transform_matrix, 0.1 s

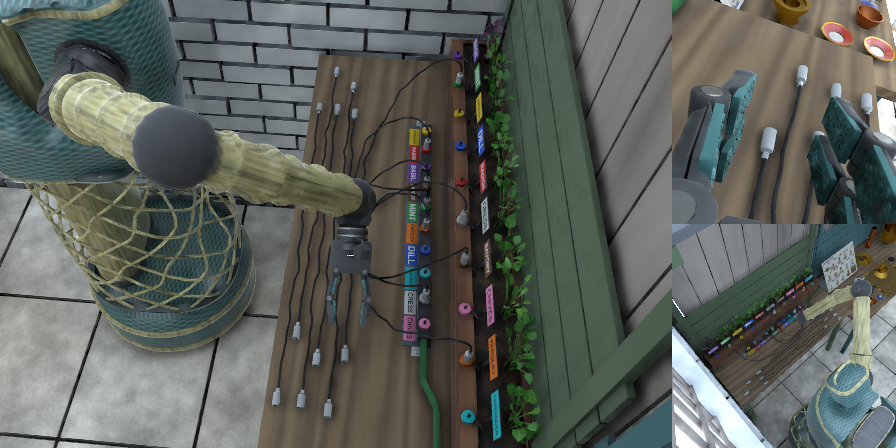R 638 -549 112, 0 -85 -53, -100 0 1, 50. Base. Camera 649 -1118 1246, -3 57 -82, 100 6 0
matrix: 0.009 -1.000 -0.002 0.638 -0.528 -0.003 -0.849 -0.549 0.849 0.009 -0.528 0.112; gripper: 0.050
base: 0.000 0.000 0.000

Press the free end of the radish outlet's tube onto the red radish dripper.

matrix: 0.004 -1.000 0.001 0.636 -0.438 -0.002 -0.899 -0.561 0.899 0.004 -0.438 0.085
